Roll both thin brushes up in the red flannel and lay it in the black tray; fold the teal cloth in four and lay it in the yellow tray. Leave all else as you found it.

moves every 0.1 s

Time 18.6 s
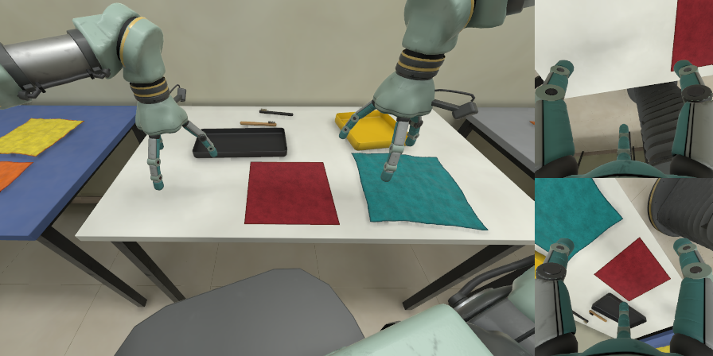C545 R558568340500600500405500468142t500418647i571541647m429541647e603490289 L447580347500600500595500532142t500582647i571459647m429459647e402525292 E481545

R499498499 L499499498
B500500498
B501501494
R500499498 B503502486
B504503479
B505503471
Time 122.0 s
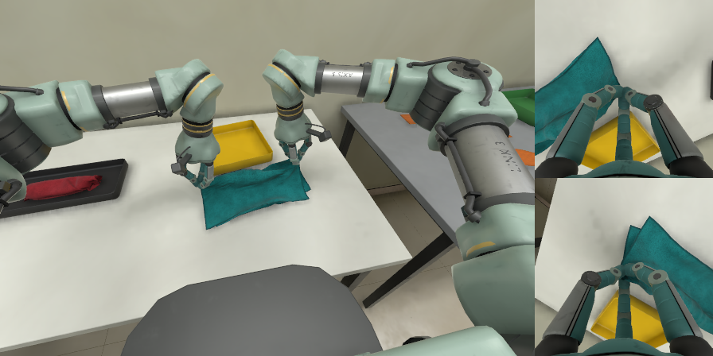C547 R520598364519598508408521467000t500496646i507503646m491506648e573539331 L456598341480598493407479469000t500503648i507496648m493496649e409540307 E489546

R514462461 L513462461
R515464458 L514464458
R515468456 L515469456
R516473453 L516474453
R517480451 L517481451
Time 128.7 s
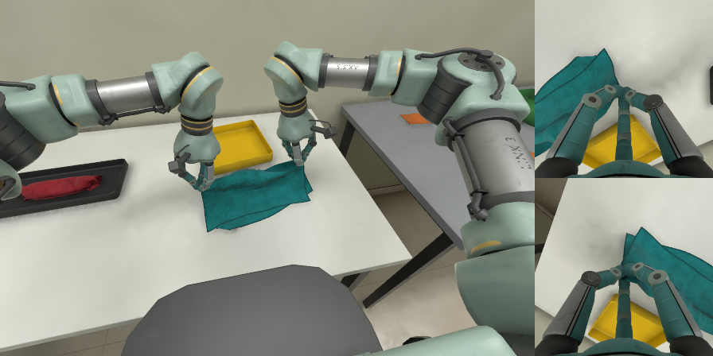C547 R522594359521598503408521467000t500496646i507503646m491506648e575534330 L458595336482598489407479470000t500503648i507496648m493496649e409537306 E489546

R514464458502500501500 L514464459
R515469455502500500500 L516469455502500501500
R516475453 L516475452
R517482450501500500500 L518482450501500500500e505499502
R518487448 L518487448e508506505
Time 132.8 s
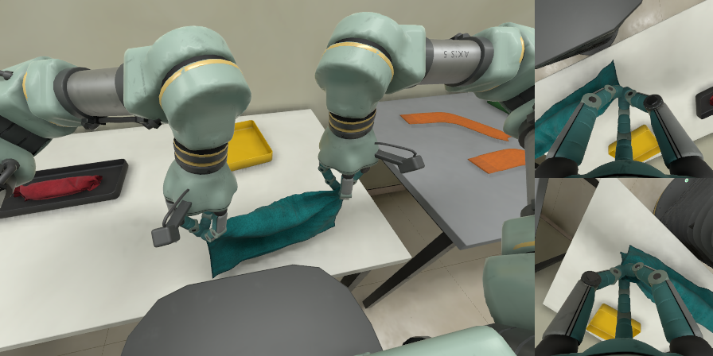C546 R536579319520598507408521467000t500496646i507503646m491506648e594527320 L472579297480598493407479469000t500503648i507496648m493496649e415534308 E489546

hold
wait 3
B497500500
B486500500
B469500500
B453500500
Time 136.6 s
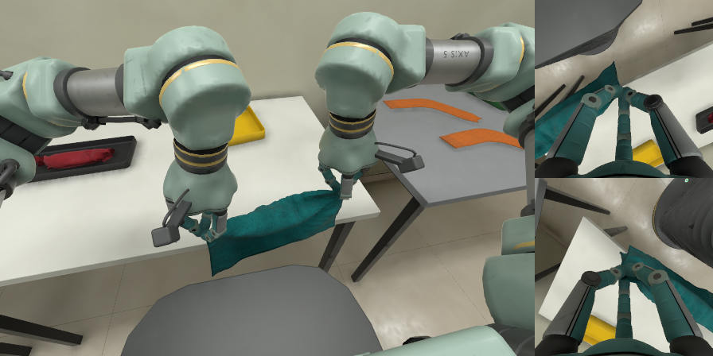C546 R536579319520598507408521467000t500496646i507503646m491506648e594527320 L472579297480598493407479469000t500503648i507496648m493496649e415534308 E489546

hold
hold
hold
hold
hold
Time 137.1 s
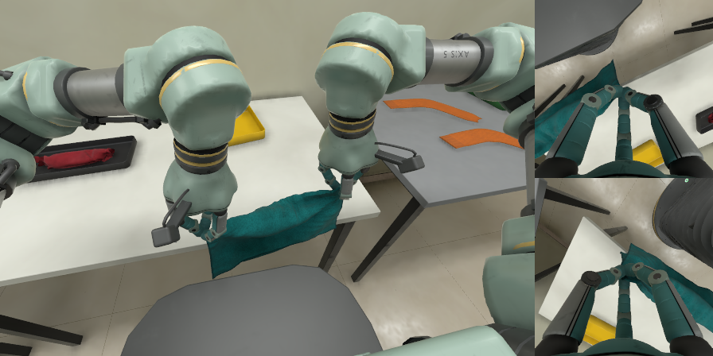C546 R536579319520598507408521467000t500496646i507503646m491506648e594527320 L472579297480598493407479469000t500503648i507496648m493496649e415534308 E489546

hold
hold
hold
hold
hold
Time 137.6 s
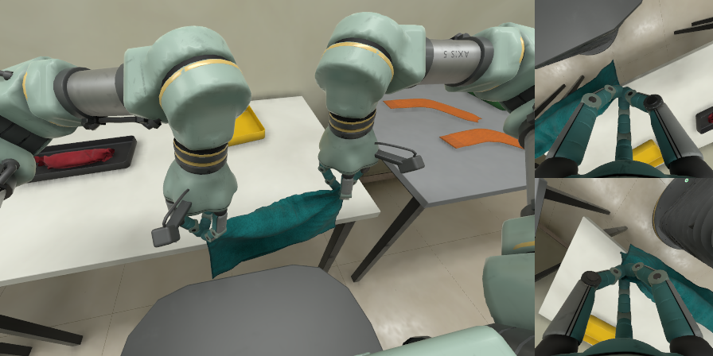C546 R536579319520598507408521467000t500496646i507503646m491506648e594527320 L472579297480598493407479469000t500503648i507496648m493496649e415534308 E489546

hold
hold
hold
hold
hold
R495510496500502500500 L494510500500502500500
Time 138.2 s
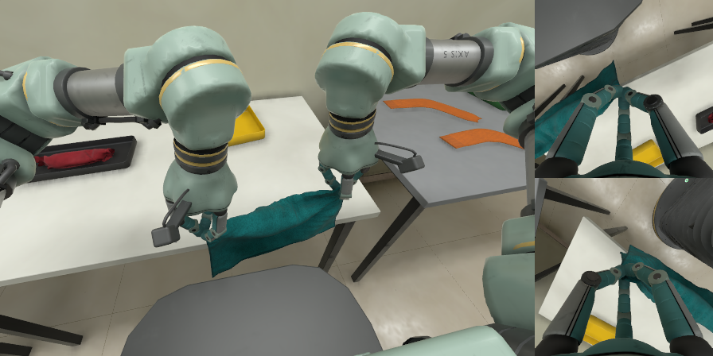C546 R536579319520598507408521467000t500496646i507503646m491506648e594527320 L472579297480598493407479469000t500503648i507496648m493496649e415534308 E489546

R491521492500504500500 L488521501500504500500
R487532489500506500500 L483533502500506500500
R485535488500506500500 L481536502500506500500
R485537488500507500500 L481537503500507500500
R486536490500507500500 L481536505500507500500
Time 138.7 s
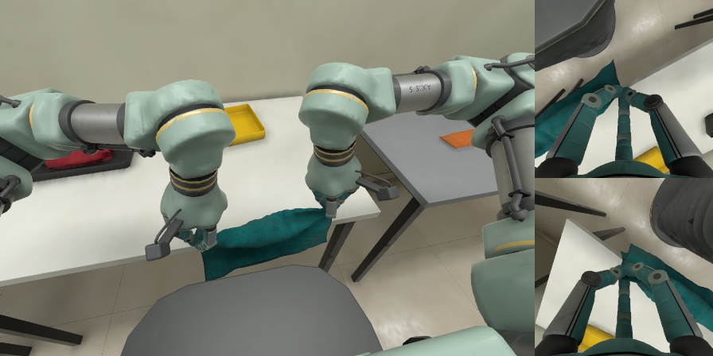C546 R532591316520598505406521474000t500496646i507503646m491506648e588537326 L466592298480598494405479476000t500503648i507496648m493496649e409542307 E489546

R486532501500506500500 L482532514500506500500
R486525515 L484526525501504500500
R487517530500502500500 L486517535
R488510540 L488510542
R490506544 L489506545
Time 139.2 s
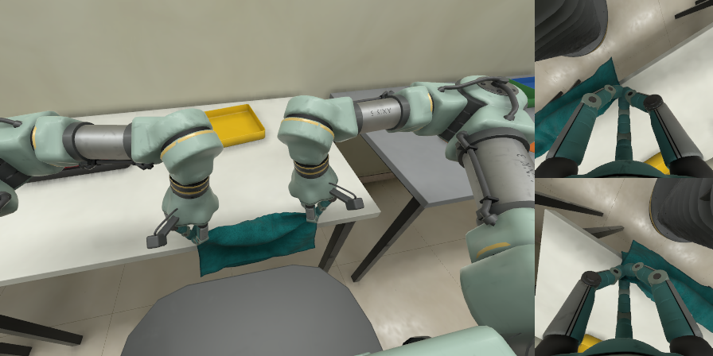C546 R526602323521598503404521480000t500496646i507503646m491506648e583544329 L459602309480598496404479481000t500503648i507496648m493496649e402546304 E489546

R490505546 L490505546
R490505547 L490505546500500500500
R490506548500500500500 L490505547499500499500
R490506549 L489506549
R490507550499500500500 L489507550499500499500
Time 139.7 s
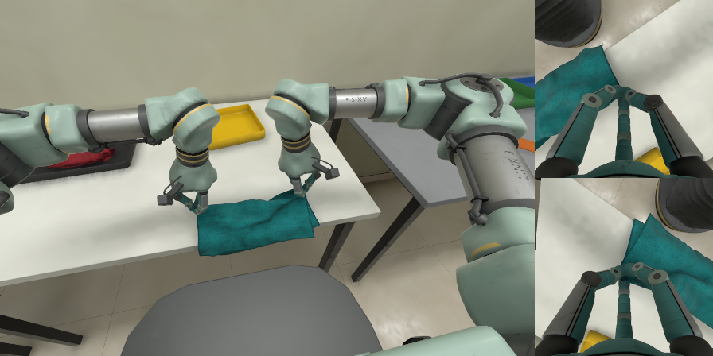C546 R522605343521598503404521480000t500496646i507503646m491506648e579543330 L455605330480598494404480481000t500503648i507496648m493496649e403545304 E489546

R489508550499500500500 L489508550499500500500
R489509548498500500500 L490509548499500500500
R490510543 L491510544499501500500
R492511539499500500500 L491512539499501500500
R492513535 L492513536
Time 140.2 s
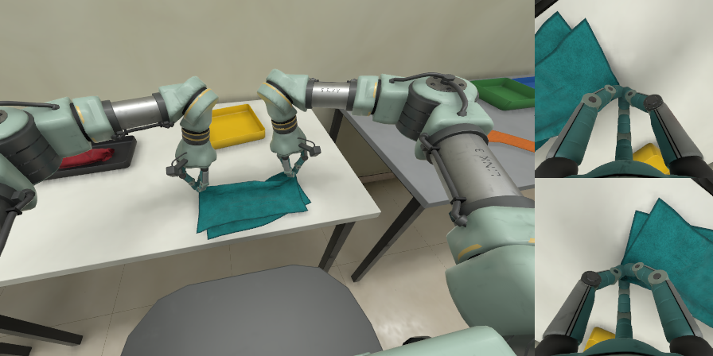C547 R518610364521598500404520479000t500496646i507503646m491506648e568545333 L451610350481598492404479482000t500503648i507496648m493496649e410546308 E489546

R492514534499500499500 L493514534499500500500
R492515534 L493515533
R493515533 L493515533499500499500
R494515531500499500500 L493515531
R494512527 L494513527500500500500
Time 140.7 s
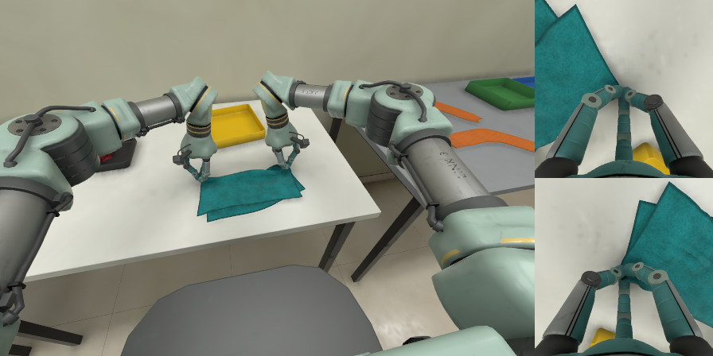C547 R515617378522598498405521479000t500496646i507503646m491506648e556549334 L448617365481598489404480483000t500503648i507496648m493496649e421550312 E489546

R496507518500500500500 L496508517500500500500
hold
hold
hold
R500499498
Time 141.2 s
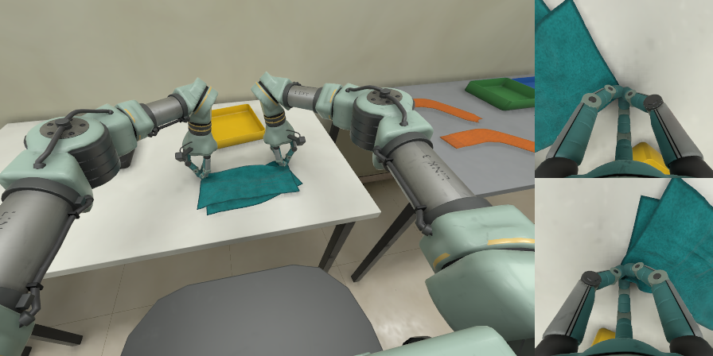C547 R514619383522598497405521479000t500496646i507503646m491506648e550551335 L447619370481598489404480483000t500503648i507496648m493496649e427552313 E489546

hold
hold
hold
R501500498
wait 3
R500499499t500523485 Lt500475483i469519473
R500498500t500513491i482490486m522487483 L500498499t500485489i478513482m523513482
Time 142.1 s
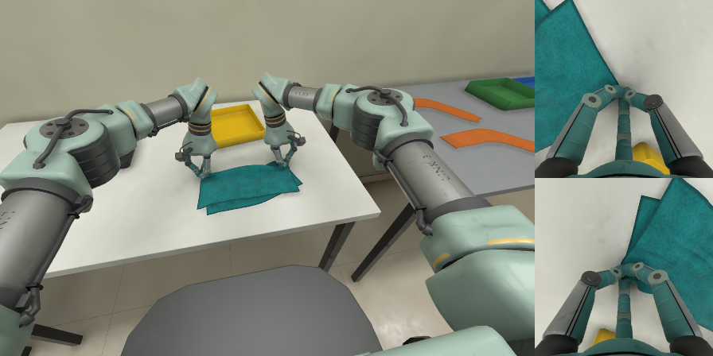C547 R514619383522598498405521479000t500496646i507503646m491506648e550551335 L447619370481598489404480483000t500503648i507496648m493496649e427552313 E489546

R500498501t500493498i500501496m503497494 L500498500t500507498i498501494m502501494
R500498501t500482501i513509500m489505498 L500498501t500519499i513493498m487492498
R500498501t500484500i515510501m487507499 L500498501t500517500i515490499m485490499
R499496501t500483501i514510502m487508501 L499496501t500515501
R499489502t500493500i507504501m494504501 L499490502t500507500i507496501m494496501
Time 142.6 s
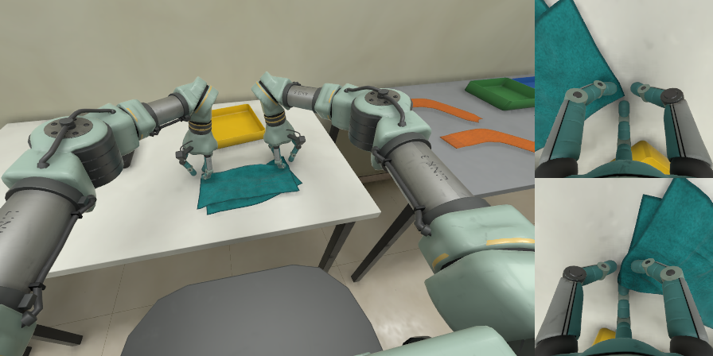C547 R514619384522598497405521479029t500478646i520512646m480511646e549551334 L447619371481598489404480483029t500522647i520488646m480489646e428552313 E489546

R499482503i502501501 L499482502
R500476499500500502500 L500476499501500498500
R501477493499500505500 L502476492502500495500
R502482480499500511500 L505482480503499490500
R503489468499501515500 L509489468505499486500
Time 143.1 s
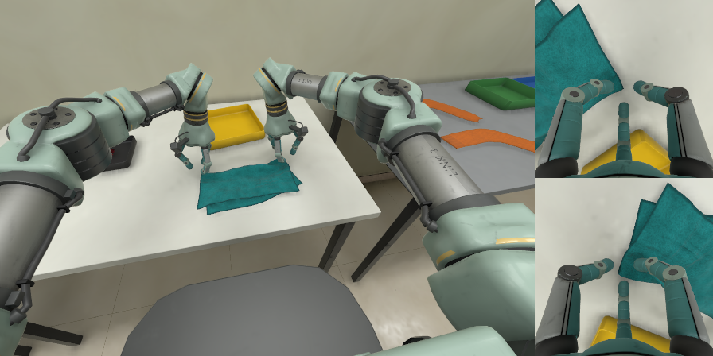C547 R513611383517599497404516478035t500474646i522513647m478513646e553547334 L448611370486599491403485482034t500525646i522487646m478488647e423547312 E489546

R505494458499501519500 L512494459506499482500
R505496452498501522500 L514496454507499479500
R506496451498501523500 L514495452507499478500
R506496450498501523500 L514496451507499478500e447538468
R506496455498501521500 L512496456507499480500e457535470
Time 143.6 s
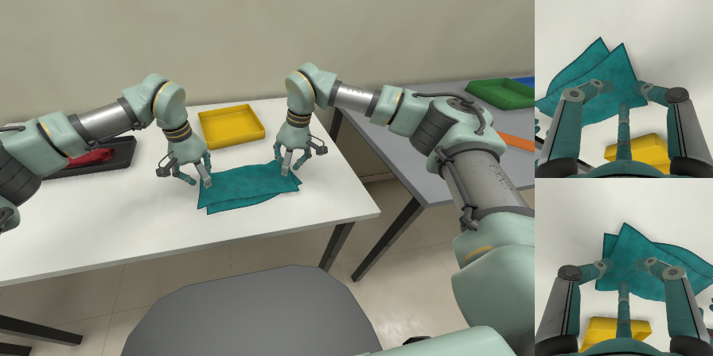C547 R515609365486599496403486480035t500474646i522513647m478513646e582554329 L454609352515599501403515481034t500525646i522487646m478488647e396556301 E489546

R505497462498501518500 L510497463506499483500e467532473
R503498475498501512500 L507497476503499489500
R501498487 L504498487501500494500
hold
hold
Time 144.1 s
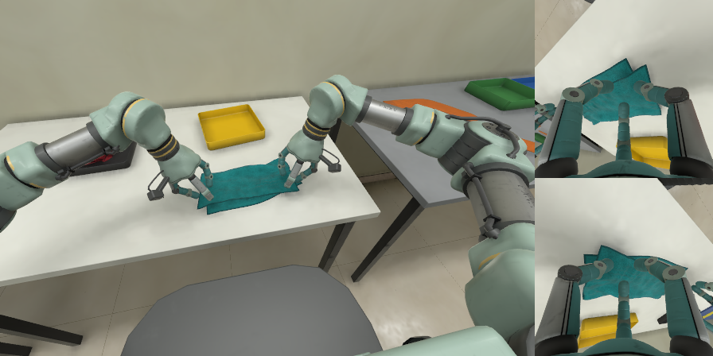C546 R515609355470595494407469482035t500474646i522513647m478513646e594561324 L457609342530595506407531481034t500525646i522487646m478488647e387564293 E489546

hold
hold
R500507500 L500507498
R500516502 L499516498
R500523503 L499523498
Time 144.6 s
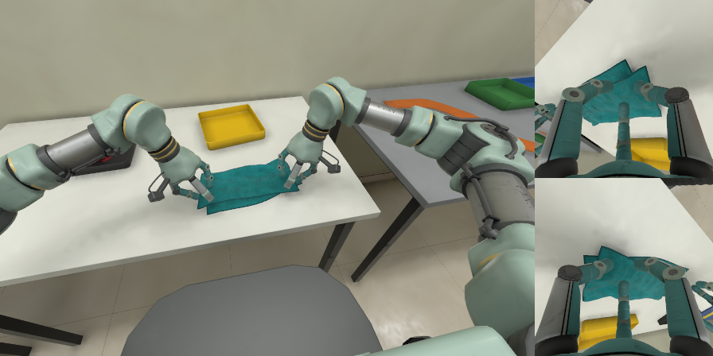C546 R515611355470595494407469481035t500474646i522513647m478513646e594562324 L457611342530595506407531481034t500525646i522487646m478488647e387565293 E489546

R500523502 L499523499
R500518500 L500518499
R500513498 L500513499
R500506498 L500506499
R500502499
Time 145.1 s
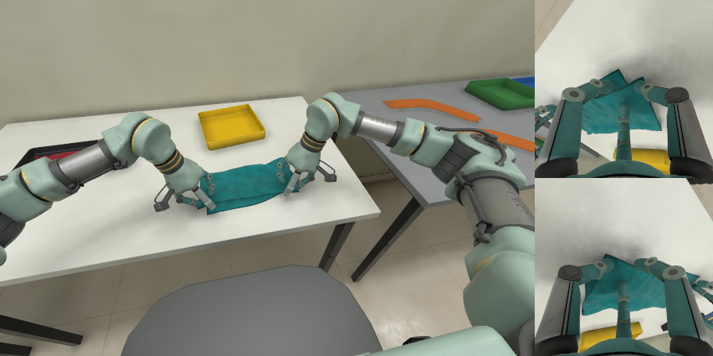C546 R515619356470595494407469481034t500475646i522513647m478513646e593567323 L457619342530595506407531481034t500525646i522487646m478488647e387570292 E489546

R501500502 L503500497
R502500505t500499501 L506499496
R504500508 L510499493
R505500510 L512499492
R506500512t500497502 L513499491
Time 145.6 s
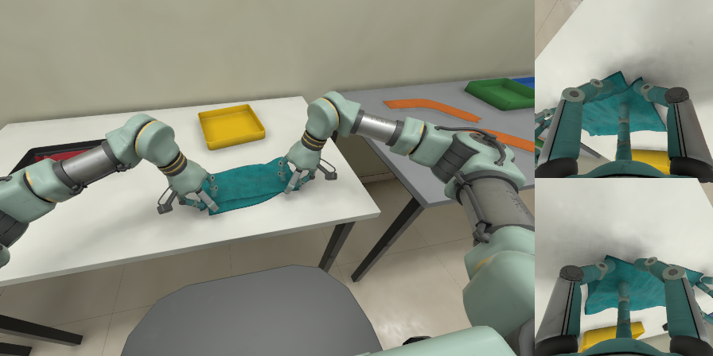C546 R516619358470595494407469481033t500477646i522513647m478513646e593566323 L459619341530595506407531481034t500524646i522487646m478488647e388571293 E489546

R506499512 L513499492t500501501
R505499510t500496502 L511499493
R504499507t500495502 L508499495
hold
R501500501t500495501 L502499498
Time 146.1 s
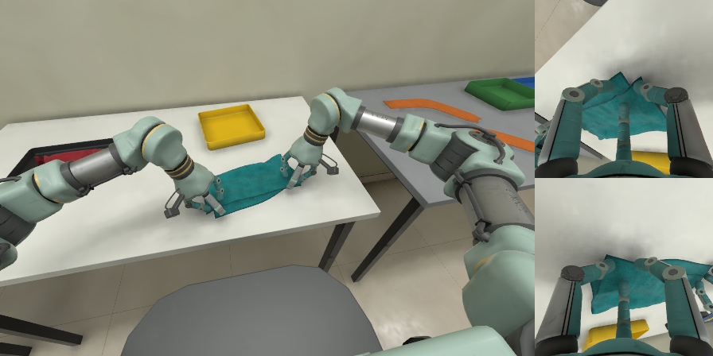C546 R518619362470595494407469481033t500477647i522513647m478513646e593565324 L464619338530595506407531481034t500525647i522487646m478488647e389571294 E489546

Rt500495501
Rt500494501
Lt500502500
hold
Rt500495502
hold
Rt500495502 L500500500
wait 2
Lt500501501
hold
Rt500494502
L500496499
L500489499
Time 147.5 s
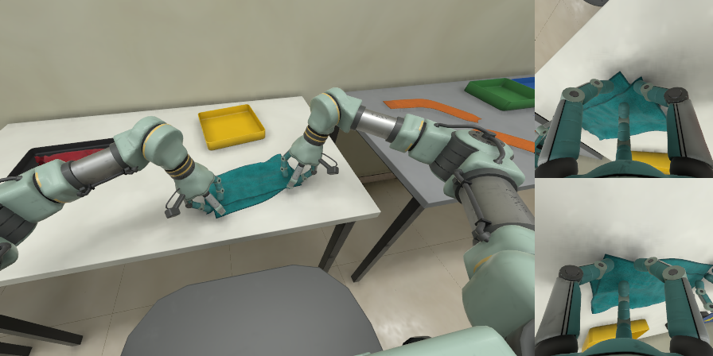C546 R518619362470595494407469481034t500475647i522513647m478513646e592565324 L464618338530595506407531481035t500525647i522487646m478488647e390571294 E489546

R501501499 L504485497
L511485494
L517493490t500499499
L520501488
L517509490
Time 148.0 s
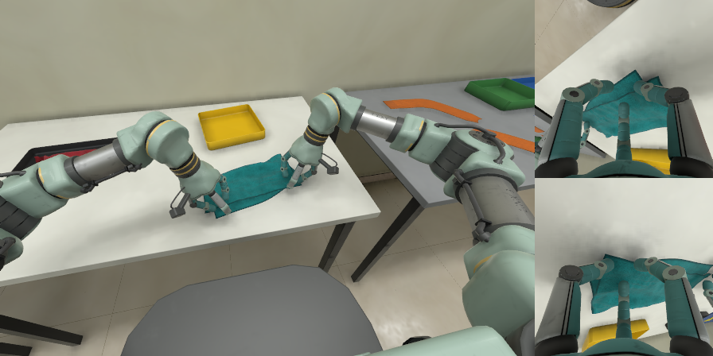C546 R518619362470595494407469481034t500475646i522513647m478513646e593565324 L469615336530595506407531481034t500525646i522487646m478488647e391570296 E489546

L510513493
L504512497
hold
R502501500
R503501501 L498500499t500501501
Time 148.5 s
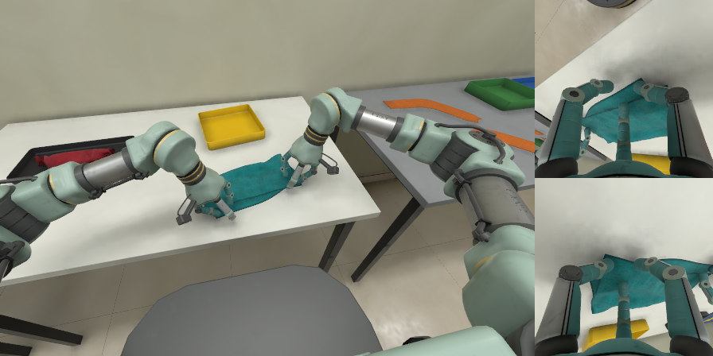C546 R518619363470595494407469481034t500475647i522513647m478513646e593565324 L471619335530595506407531481034t500524646i522487646m478488647e393573296 E489546

R505501503 L497500499
R507501505 L495500498
R507501506 L495500498
R507501506 L495500498t500503501
R505501504 L496500498
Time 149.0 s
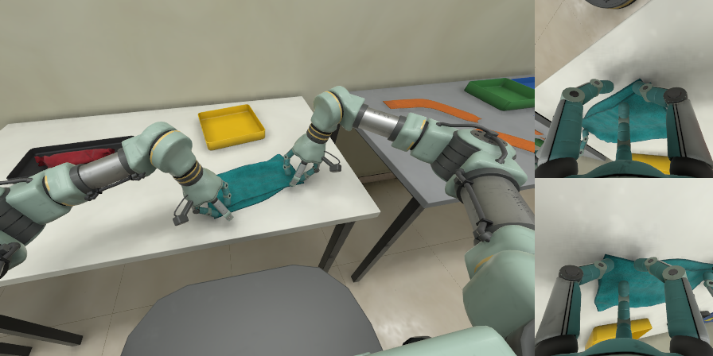C546 R521619365470595494407469481034t500475647i522513647m478513646e593565324 L469619334530595506407531481033t500523646i522487646m478488647e392573295 E489546

R504501502 Lt500504501
hold
Lt500505502
hold
Lt500505502
R501495499t500484502i507504500m493504501 L500497499t500515501i507496500m493496500
R500485499t500482501m493504500 L500492499t500517501m492495500
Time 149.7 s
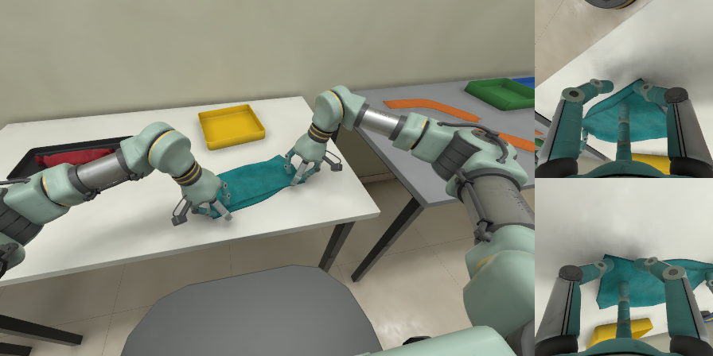C546 R521618365470595494407469481037t500473647i523513647m477513647e593565324 L469619334530595506407531481037t500526646i523487647m477487647e391573295 E489546

R498477498500497500500t500482501 L500487499t500517501
R494473497501493500500t500491500i503502500 L500483499t500511500i503498500m497498500
R488477494503485499500t500505499 L501480498t500501500
R483483491505475498500t500509499 L504480497t500494500
R478490489506466497500 L509483494500502502500t500492500
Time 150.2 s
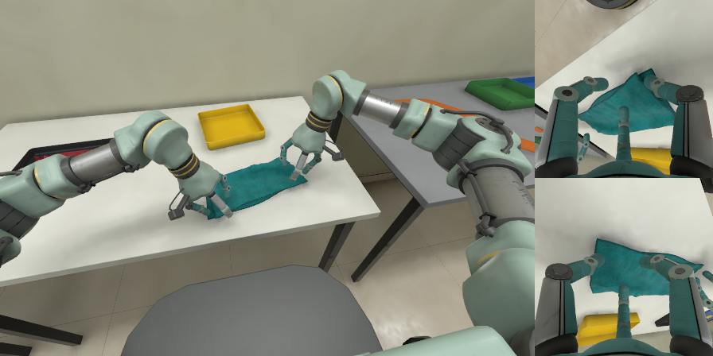C546 R518610364472596492410471467054t500462647i529517647m471517646e591559326 L469612334530595506407531481055t500540647i529483647m471483647e391569296 E489546

R476494489507462496500 L516486492500504504500
R474496489507461496500 L524490489499506506500
R474496488507461497500t500501500 L530493486499507508500
R474496487507461497500 L534495484499508509500
R475496487507461497500 L535495484499508509500
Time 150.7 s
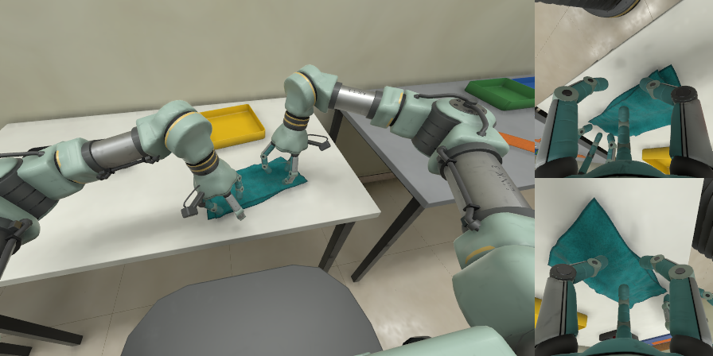C547 R508608359482598489442481421051t500466647i529517647m471517646e579553330 L479609329522597503403522489052t500534647i529483647m471483647e401563303 E489546

R474496487507461496500 L536496484499508509500
R474496488507461496500 L535496484499508508500
R473496488507461497500 L535496484499508508500
R474497487507462497500 L534496483499508508500
R474496487507462497500 L533495485499507508500
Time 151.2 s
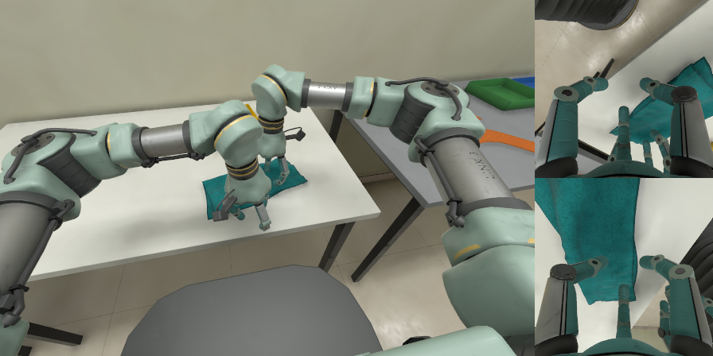C547 R497607355493599492494492400051t500466647i529517647m471517646e567547333 L493607323510600500400510500052t500534647i529483647m471483647e419556311 E489546

R475496487507462497500 L529496486500506507500
R477496489507466497500 L523496489500505505500
R481497491505472498500 L517497491500504504500
R487498493504482498500 L511498494
R494498496502490499500
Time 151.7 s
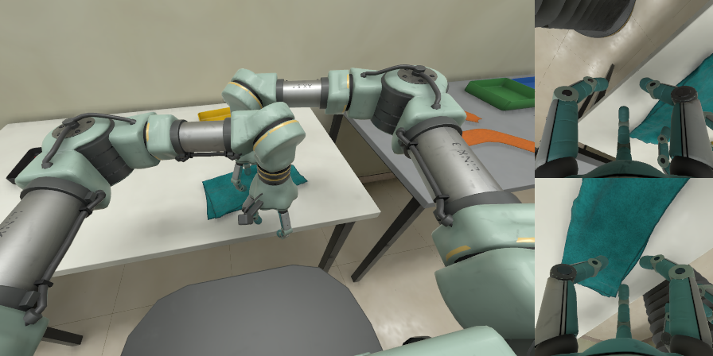C546 R488606351499600499540500408051t500466647i529517647m471517646e556542334 L503606318501600499400501507052t500534647i529483647m471483647e433552314 E489546

L501499498500501500500
hold
hold
hold
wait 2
B506500500
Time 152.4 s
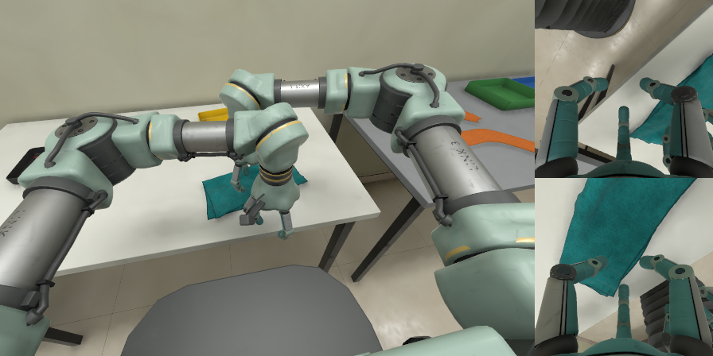C547 R488606351500600500543500410051t500466647i529517647m471517646e556541334 L503606318501600499400501508052t500534647i529483647m471483647e433552314 E489546

B517499501
B530498502
B541498503
B547498503
B549498503
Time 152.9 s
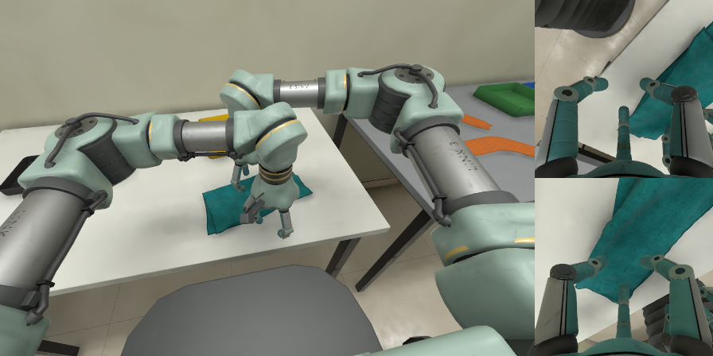C546 R488607351500600500543500410051t500466647i529517647m471517646e555542335 L503607319501600498400501508052t500534647i529483647m471483647e433552315 E489546

R499498497500500500500 B547498503
R500496495 B541498502
B530498501
B518499501
hold
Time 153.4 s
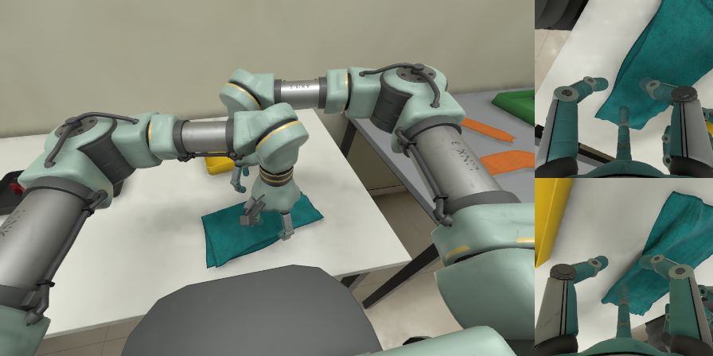C547 R488607349500600500543500410051t500466647i529517647m471517646e556541332 L504607317501600498400501508052t500534647i529483647m471483647e433552312 E489546

hold
hold
hold
hold
hold
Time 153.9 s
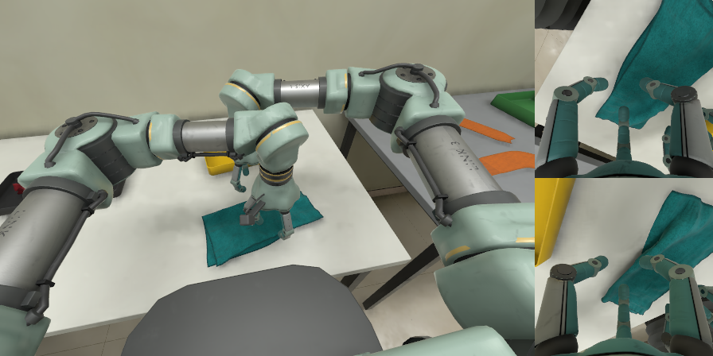C546 R488606351500600500543500410051t500466647i529517647m471517646e556541334 L503606318501600499400501508052t500534647i529483647m471483647e433552315 E489546

hold
hold
hold
hold
hold
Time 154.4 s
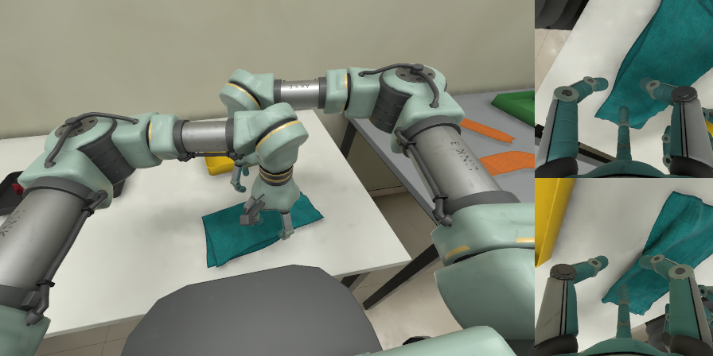C546 R488606351500600500543500410051t500466647i529517647m471517646e556541334 L503606318501600499400501508052t500534647i529483647m471483647e433552314 E489546

R500508496 L499508497
R500517493 L499518495500499500500
R500526490500499500500 L499526493
R500526491 L500527494
R500522493 L500522495500499500500
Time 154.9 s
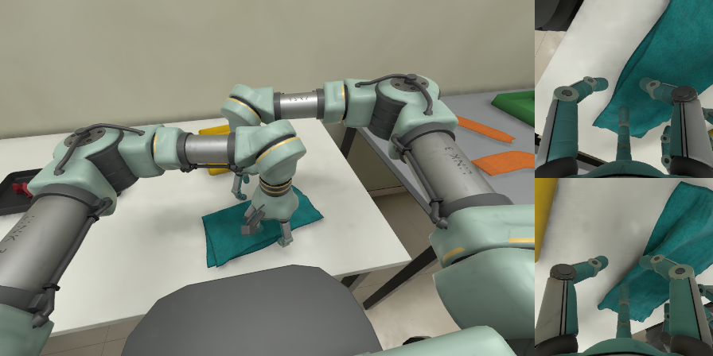C546 R488614348500600500544500410051t500466647i529517647m471517646e556546334 L503614317501600499400501507052t500534647i529483647m471483647e433557314 E489546

R500517496 L500517496
R500513498 L500513498
R500512499 L499511499
L499507499
R499504499 L499503499
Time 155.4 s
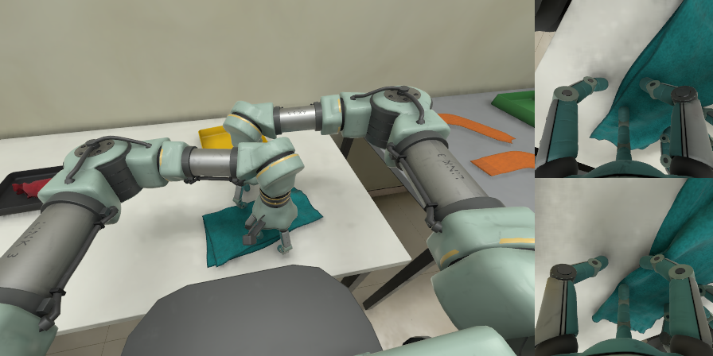C546 R488620348500600500544500410051t500466647i529517647m471517646e556550335 L503620316501600498400501507052t500534647i529483647m471483647e433562314 E489546

hold
hold
R500500499
R500500498t500505500i496497500m503498501 L499500500t500494500i496502500m504503500
R501500496 L498500501
R502500496t500505500i496497500m504498500 L498500502t500494500i496502500m504503500
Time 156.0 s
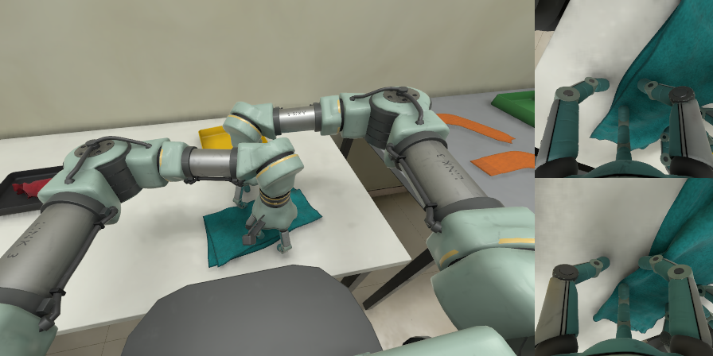C546 R488620347500600500544500410046t500470647i527515647m473516647e556550335 L503620316501600499400501507045t500530647i527484647m473484647e433562314 E489546

R502501496t500505500i495497500m504498500 L498501502t500494500i496503500m504503500
Rt500505500i495498500m504498500 Lt500495500i496503500m504503500
R501500496t500505500i495498500m504498500 L499500501t500495500i496503500m504503500
R501500497500500499500t500505500i496498500m504498500 L499500501t500495500i496502500m504502500
R502500497t500505500i496498500m504499501 L499500501t500495500i496502500m504502500
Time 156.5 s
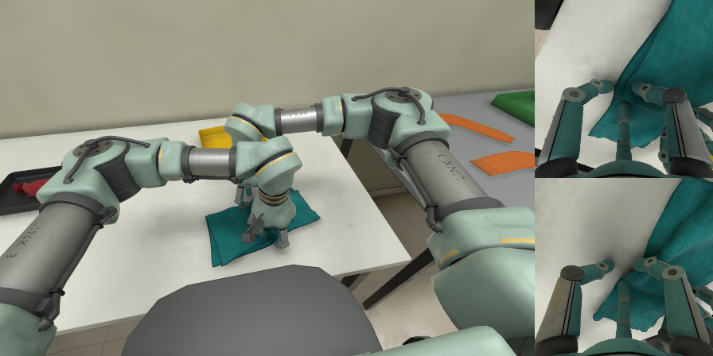C546 R488620346500600500544500410031t500477647i521512646m478512646e557551335 L503620317501600499400501507031t500522647i521488647m479488646e432562314 E489546

R501500497t500505500i496498500m503499501 L499500501t500495500i496502500m504502500
R501500497t500505500i496498500m504499501 L498500501t500495500i496502500m503503500
R501500497t500505500i496498500m504498500 Lt500495500i496502500m503503500
R502500497t500505500i496498500m504498500 L499500501t500496500i496502500m503503500
R502500497t500505500i496498500m504498500 L499500501t500496500i495503500m503502500
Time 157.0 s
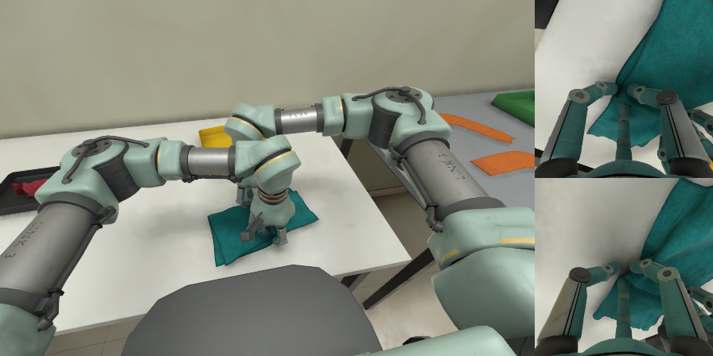C546 R489620346500600500544500410018t500485647i515509647m484509646e557550335 L502620318501600499400501507018t500514646i516491647m484490646e432562314 E489546

R502500497t500505500i496498500m504498501 L499500501t500496500i495503500m503502500
R501500497t500505500i496498500m504499501 L499500501t500495500i495503500m504503500
Rt500505500i496498500m504499501 L499500501t500495500i495503499
Rt500505500i495497500m504498500 Lt500495500i495503499m503503500
R501500498t500506500i495497500m504498500 Lt500495500i495503500m504503500
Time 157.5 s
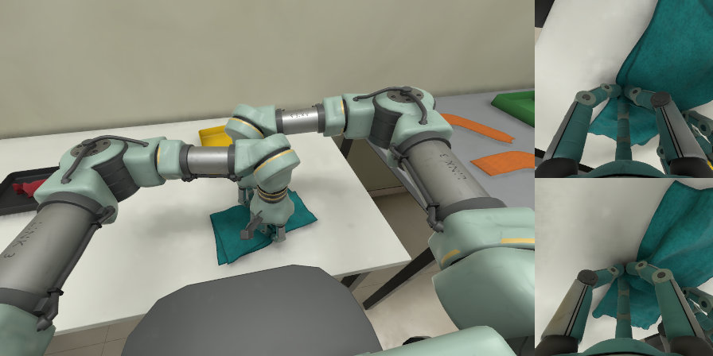C546 R489620345500600500544500410005t500492647i510506647m490506647e558550335 L502620319501600499400501507008t500509647i510494647m488492647e432562314 E489546

Rt500506499i495497499m505498500 Lt500500499i495503500
Rt500507499i494497499m501500500 Lt500500499i494504499m505504499
R500497499t500505498i494497499 L500498500501500501500i498502498m506505499
R500491499499500499500t500503498i493496499m500500499 L499491500i497502498m502502499
R500483499498500499500i492496498 L499483499503500502500t500489495i485508491m512508492
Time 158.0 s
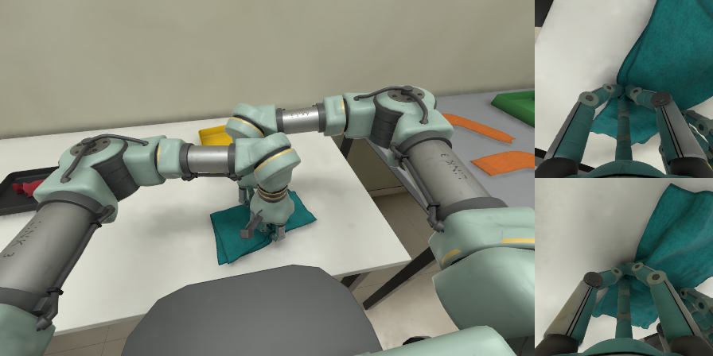C546 R489620345500600500544499410001t500496648i507504649m489506647e558550335 L502619319500600499400501507006t500510647i509495648m490494648e432561314 E489546

R499476498497500499500t500507496i491495494m508495496 L499476499504500502500t500481489i475514483m522513483
R500474498497500499500t500517491i480488485m519489488 L500475498504500502500t500475484i469518474m529517476
R500476498t500524484i471483474m528484479 L500476499504500502500
R500482499498500499500t500525483i469482472m529483476 L500482499t500477485m527517477
R499489499499500499500 L499489500
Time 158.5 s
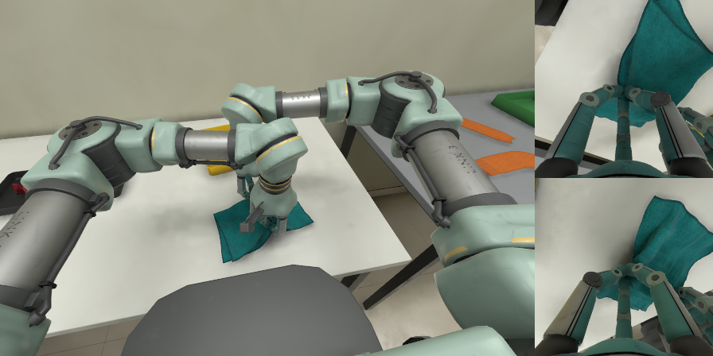C546 R490610344501600496544496410000t500497647i506505648m490506647e557544334 L502610319498600504400497507002t500508647i508496647m492494646e433553314 E489546

hold
Li470517475
hold
hold
R502485501500504500500 L497485499500505500500
R503471505500509500500 L495471501500509500500
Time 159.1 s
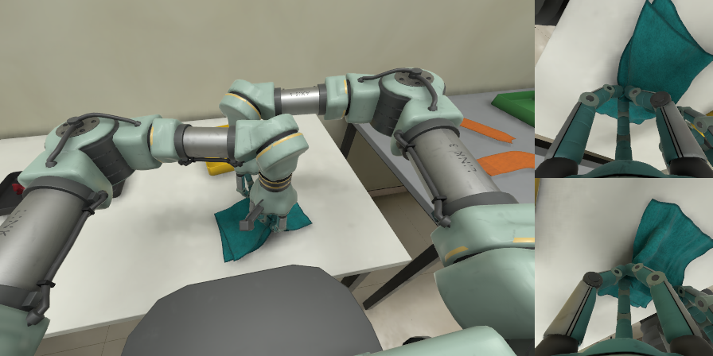C547 R489609344502600495543495410000t500497647i506505648m490506647e557543334 L501609319498600504400497507002t500508647i508495647m492494646e433552314 E489546

R504454509500514500500 L491454503500514500500
R505449510500517500500 L489449505500517500500
R505451514500520500500 L486451509500520500500
R505458517500523500500 L484458512500523500500
R507469518500526500500 L482469515500526500500
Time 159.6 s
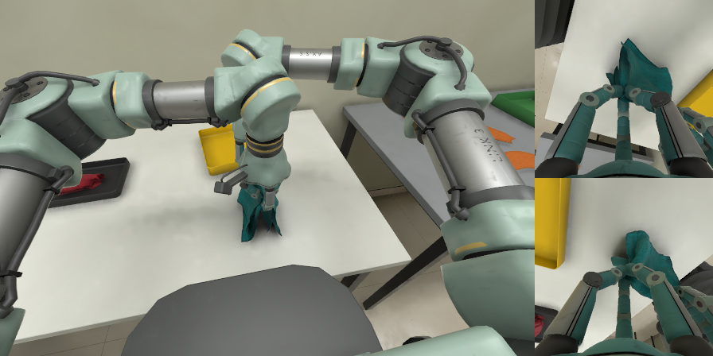C546 R492590350501600495519495402000t500497647i507505648m491506647e558531332 L497590323499600505405497532002t500508647i508495647m492494646e428536312 E489546

R508477517500528500500 L481478516501529501500
R509484517501530501500 L480484518501530501500
R509486517501531501500 L479486519501531502500
R509487517501531501500m529483477 L479487522500531501500
R508488515501531501500 L479488524500532501500
